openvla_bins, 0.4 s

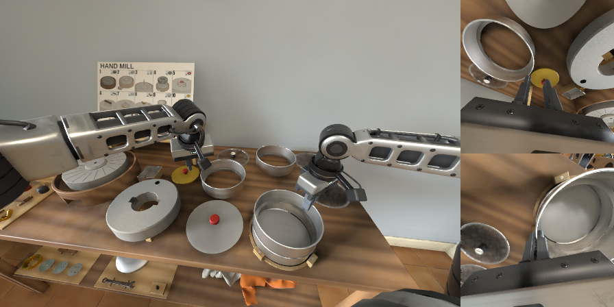R 224 147 447, 0 83 56, -86 29 -42, 2. L -115 39 515, -11 58 81, -96 16 -24, 26. Base. Camera 453, 0 -83 -56

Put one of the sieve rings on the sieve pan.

128 114 118 128 129 129 50 131 138 157 140 129 134 60 128 128 128
